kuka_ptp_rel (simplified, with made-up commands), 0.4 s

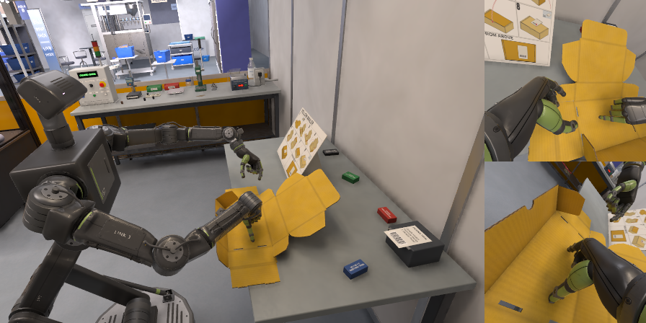R joints 57 17 -58 62 79 -66 -56, 565 -32 793, 9 -2 -100, 8 100 -1, 71, tips 15 -11 123, 15 105 124, 6 43 74, -10 40 66, -22 39 59. L joints 69 40 -69 61 105 -55 30, 622 187 892, -22 -73 -64, -94 0 33, 40, tips 15 -10 125, 16 -85 125, 6 -43 74, -10 -40 66, -22 -39 60. Torso joints 387. Base. Camera 440 -845 1530, 12 87 -47, 98 -18 -8

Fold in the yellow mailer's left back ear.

R: PTP_REL {A1 0.04, A2 0.08, A3 0.00, A4 0.24, A5 -0.03, A6 -0.08, A7 0.18}
R: GRIP(56.2)
L: PTP_REL {A1 -1.75, A2 -8.66, A3 0.61, A4 -18.64, A5 2.71, A6 4.44, A7 -5.29}
L: GRIP(39.9)
SET_torso({t1 -0.8})
